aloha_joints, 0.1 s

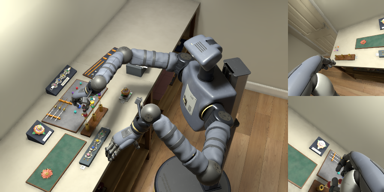R joints 100 19 -86 76 58 -102 89, 657 -117 230, 3 -2 -100, 78 -62 3, 7, tips 17 31 107, 18 63 108, 7 43 74, -10 40 66, -21 39 59. L joints 110 57 -68 97 82 -99 38, 532 301 374, 0 0 -100, -100 0 0, 96, tips 15 12 123, 21 -106 124, 4 -106 125, -13 -107 122, -28 -104 102. Torso joints 656. Base. Camera 676 1073 1420, -20 -69 -69, -96 27 1
[1.919, 0.989, -1.182, 1.701, 1.428, -1.728, 0.671, 1.00, 0.015, 0.012, 0.123, 0.021, -0.106, 0.124, 0.004, -0.106, 0.125, -0.013, -0.107, 0.122, -0.028, -0.104, 0.102, 1.754, 0.325, -1.495, 1.329, 1.018, -1.774, 1.559, 0.07, 0.017, 0.031, 0.107, 0.018, 0.063, 0.108, 0.007, 0.043, 0.074, -0.010, 0.040, 0.066, -0.021, 0.039, 0.059, 0.656, 0.000, 0.000, 0.000]

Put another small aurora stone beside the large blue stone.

[1.918, 0.989, -1.183, 1.703, 1.427, -1.727, 0.672, 1.00, 0.015, 0.012, 0.123, 0.021, -0.106, 0.124, 0.004, -0.106, 0.125, -0.013, -0.107, 0.122, -0.028, -0.104, 0.102, 1.782, 0.452, -1.492, 1.410, 1.040, -1.774, 1.516, 0.07, 0.017, 0.031, 0.106, 0.018, 0.062, 0.107, 0.006, 0.044, 0.074, -0.010, 0.040, 0.066, -0.021, 0.039, 0.059, 0.657, 0.000, 0.000, 0.000]
